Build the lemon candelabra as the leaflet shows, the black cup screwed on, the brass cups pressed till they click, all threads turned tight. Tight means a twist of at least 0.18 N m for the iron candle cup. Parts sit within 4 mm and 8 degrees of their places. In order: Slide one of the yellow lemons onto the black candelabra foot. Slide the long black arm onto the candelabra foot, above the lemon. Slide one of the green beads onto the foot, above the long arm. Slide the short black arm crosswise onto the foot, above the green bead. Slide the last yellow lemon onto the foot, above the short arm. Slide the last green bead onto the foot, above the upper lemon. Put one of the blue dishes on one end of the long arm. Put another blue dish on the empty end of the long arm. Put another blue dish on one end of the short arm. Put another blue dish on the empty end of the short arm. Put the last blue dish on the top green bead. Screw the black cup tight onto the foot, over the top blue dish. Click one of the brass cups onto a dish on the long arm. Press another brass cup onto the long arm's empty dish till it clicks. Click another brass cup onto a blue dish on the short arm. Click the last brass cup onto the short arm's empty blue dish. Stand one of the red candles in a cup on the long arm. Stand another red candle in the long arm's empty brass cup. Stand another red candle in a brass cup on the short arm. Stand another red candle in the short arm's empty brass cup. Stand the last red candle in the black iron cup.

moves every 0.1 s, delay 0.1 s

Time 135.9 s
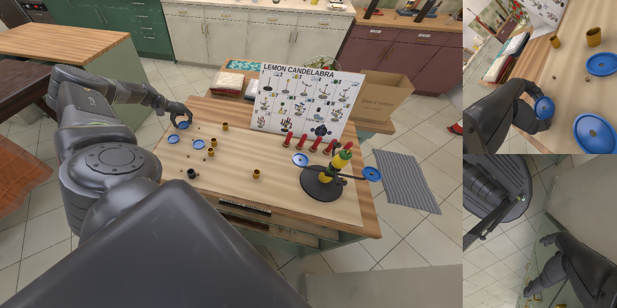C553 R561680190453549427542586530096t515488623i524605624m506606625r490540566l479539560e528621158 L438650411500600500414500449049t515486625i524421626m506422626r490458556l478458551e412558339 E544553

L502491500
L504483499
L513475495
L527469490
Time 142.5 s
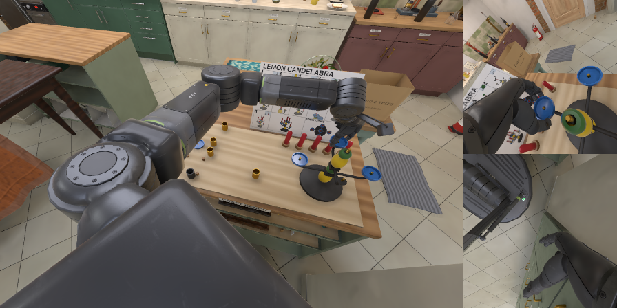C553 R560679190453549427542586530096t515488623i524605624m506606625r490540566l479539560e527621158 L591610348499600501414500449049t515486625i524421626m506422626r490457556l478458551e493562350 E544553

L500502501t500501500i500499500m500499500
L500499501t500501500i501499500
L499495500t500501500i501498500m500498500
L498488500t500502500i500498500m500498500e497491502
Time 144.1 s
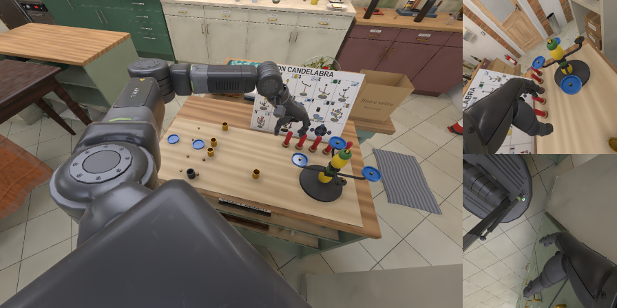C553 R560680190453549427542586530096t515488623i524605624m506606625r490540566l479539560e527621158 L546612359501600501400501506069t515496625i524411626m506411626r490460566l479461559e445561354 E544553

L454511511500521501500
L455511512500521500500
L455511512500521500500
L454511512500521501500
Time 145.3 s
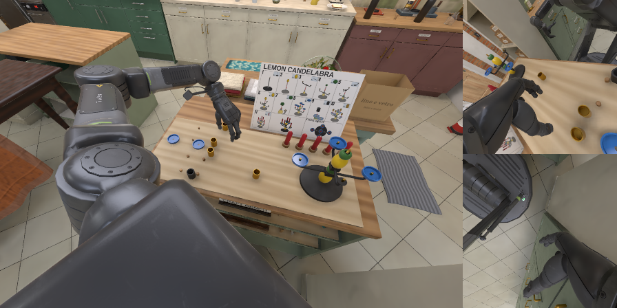C553 R560680190453549427542586530096t515488623i524605624m506606625r490540566l479539560e528621158 L490626372501600500439501579069t515496625i524411626m506411626r490460566l479461559e422560345 E544553

L455514511500520501500
L455517512500520501500
L457521511500520501500
L461525510500516501500
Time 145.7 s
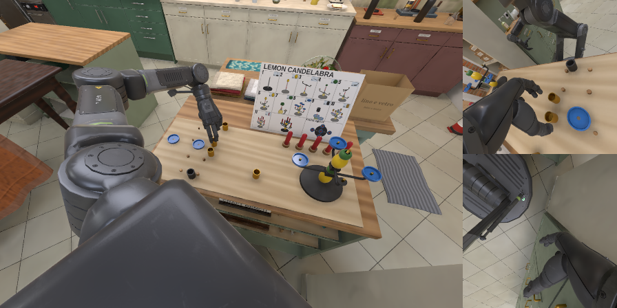C553 R561680190453549427542586530096t515488623i524605624m506606625r490540566l479539560e528621158 L472633377501600500462501593069t515496625i524411626m506411626r490460566l479461559e421561345 E544553

L467527508500511501500
L478523505501506501500
L488517503
L496509501
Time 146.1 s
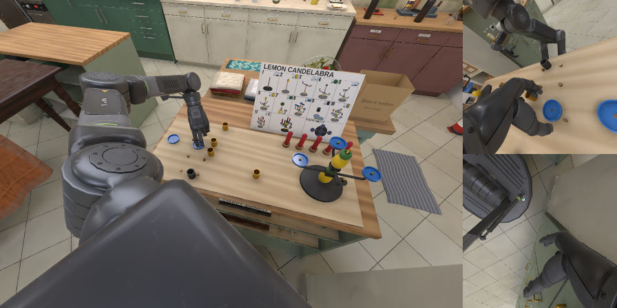C553 R561680190453549427542586530096t515488623i524605624m506606625r490540566l479539560e528621158 L462641379501600500472500596069t515496625i524411626m506411626r490460566l479461559e422564345 E544553

L501504500
L502501500
hold
hold
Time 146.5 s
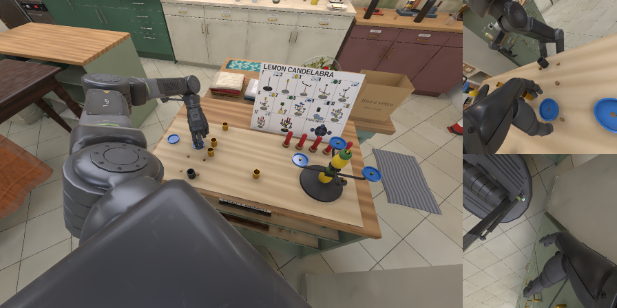C553 R561680190453549427542586530096t515488623i524605624m506606625r490540566l479539560e528621158 L461643379500600500472500596069t515496625i524411626m506411626r490460566l479461559e423564345 E544553

hold
hold
hold
L503499500
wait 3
L501503500t500499500i500502500m500502500
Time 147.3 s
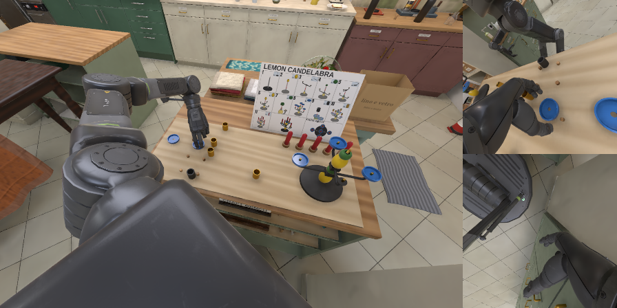C553 R561680190453549427542586530096t515488623i524605624m506606625r490540566l479539560e528621158 L461643379500600500472500596069t515496625i524411626m506411626r490460566l479461559e423565345 E544553

L501508500t500498500i499501500m500501499
L501512499t500490500i499505500m500505499r500500498l500500499
L502513499t500497500i500503500r500500501l500500501
L502511500500501501500t500493500i500508500m500509500r500500501
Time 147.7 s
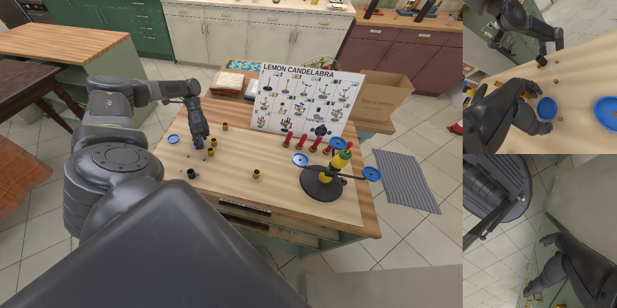C553 R561680190453549427542586530096t515488623i524605624m506606625r490540566l479539560e528621158 L461648379500600500472500596059t515489625i523415626m506415625r490460565l479461559e424566345 E544553

L501508500i500510500m500505501l500500501
L501504500t500492500i500504500m500505501
L501502500500500500500t500502500m500505500
Lt500492499i500504499m500504499r500500499l500500499
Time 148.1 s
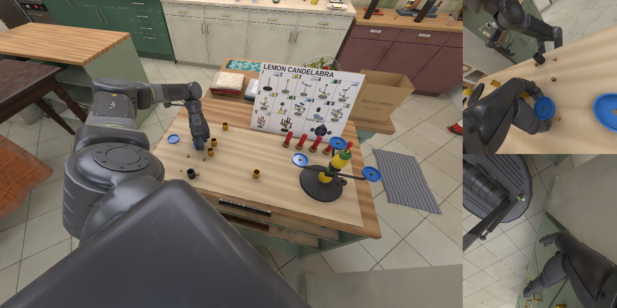C553 R561680190453549427542586530096t515488623i524605624m506606625r490540566l479539560e528621158 L461650379500600500473500596051t515487625i524420626m506421626r490460566l478461560e425568346 E544553

Lt501482497i499510498m500508497r500500497l501500497
Lt502473495i499513498m500510497
Lm500511497r500500497
Lt502473494i499515498m500513497r500500497l501500497
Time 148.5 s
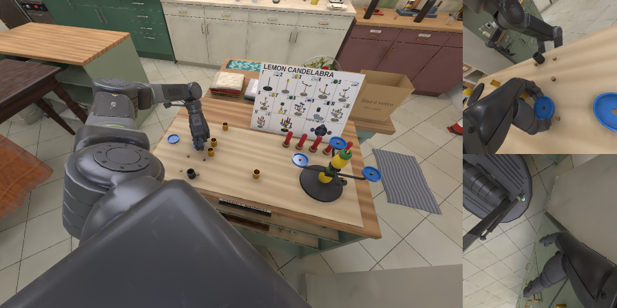C553 R561680190453549427542586530096t515488623i524605624m506606625r490540566l479539560e528621158 L461650379500600500473500596048t516485624i524422625m506422625r490460563l479461557e425568346 E544553

hold
L501498500t501475495i498514498r500500497
L501496500m500512497r500500497l500500498
L502489499t501477495i498513498l500500498
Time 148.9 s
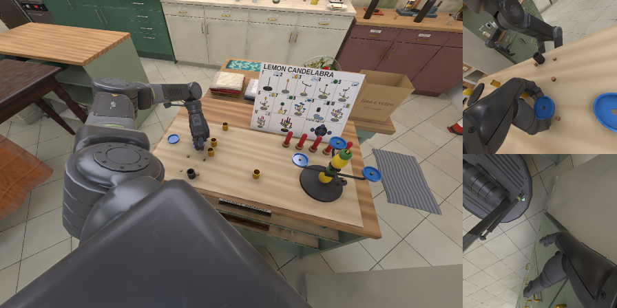C553 R561680190453549427542586530096t515488623i524605624m506606625r490540566l479539560e528621158 L461650379500600500473500596048t515485624i524422625m506423625r491460560l480461555e425568346 E544553

L505481498t501479496i499512498m500511498r500499497l500500498
L515472493t501480496m500510498l500499498
L526466487t501481497i499511499e494485500
L537466481i498510499m500509498r499499499
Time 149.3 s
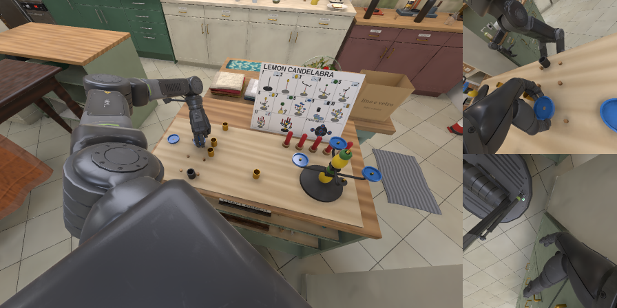C553 R561680190453549427542586530096t515488623i524605624m506606625r490540566l479539560e528621158 L465642377500600500473500596048t515486624i524422625m506423625r491459557l479460552e423565345 E544553

L544468478t502481497l500499499
L549473475t502482497r499499499
L550476475r500499499
L551478475
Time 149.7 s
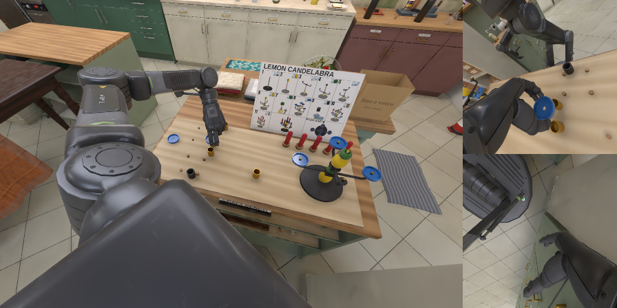C553 R561679190453549427542586530096t515488623i524605624m506606625r490540566l479539560e528621158 L484629367499600501473499596049t516486624i524422626m506423625r490458556l478459551e424561347 E544553

L551477475
L550478475t501480497r500499499l500499500
L550477474e524500510
L551477474e529500511
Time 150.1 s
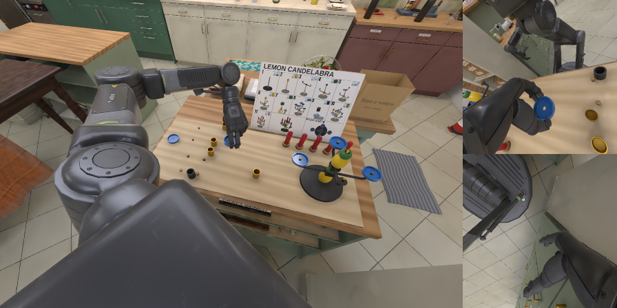C553 R560679190453549427542586530096t515488623i524605624m506606625r490540566l479539560e528621158 L504620357500600500473499596048t516486624i524422626m506423625r490457556l478458551e433563350 E544553

L550478474e533500511
L551478475e535501510
L550477475e538500509
L551477474e542498508
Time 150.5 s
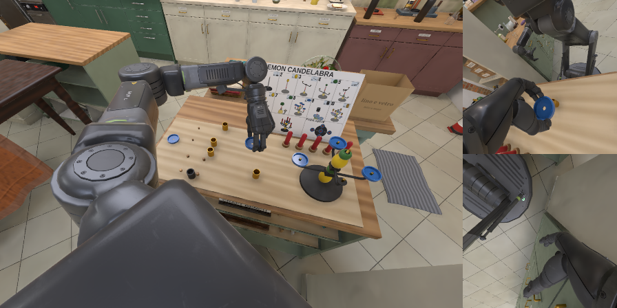C553 R560680190453549427542586530096t515488623i524605624m506606625r490540566l479539560e527621158 L523611346500600500473500596048t516486624i524422626m506423625r490457556l478458551e447563354 E544553

L550478474
L550478475
L550478475
L551480474
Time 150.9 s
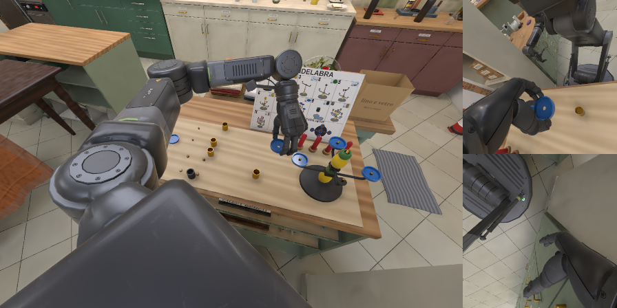C553 R560680190453549427542586530096t515488623i524605624m506606625r490540566l479539560e527621158 L543603336499600500473500596048t516486624i524422626m506423625r490457556l478458551e465562356 E544553

L551484473e549491496
L552488473
L552492473
L552498473
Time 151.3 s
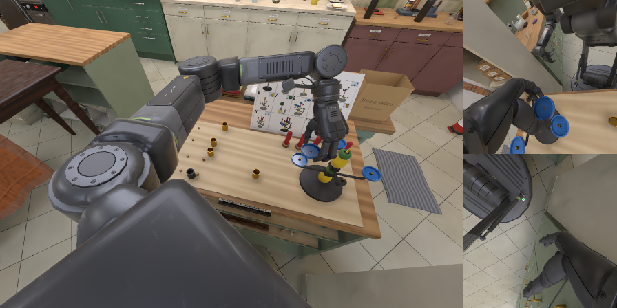C553 R560680190453549427542586530096t515488623i524605624m506606625r490540566l479539560e527621158 L561598327499600500473500596048t516486624i524422626m506423625r490457556l478458551e480559355 E544553

L552502473
L547507476t500480497i499511498m501509498e544499480
L540509479
L529508485
